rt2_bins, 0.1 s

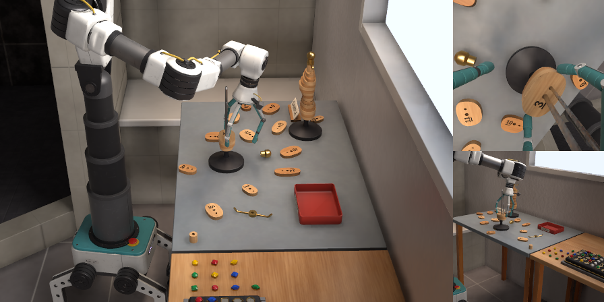R 484 -43 106, -20 -5 -98, -96 -16 21, 107, tips 0 -66 200, 50 28 200, -50 27 200. Base. Camera 720 -1942 1285, -12 83 -54, 99 14 0

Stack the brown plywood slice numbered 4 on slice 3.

0 135 128 131 128 128 128 96 128 129 128 129 129 128 126 129 128 128 128 128
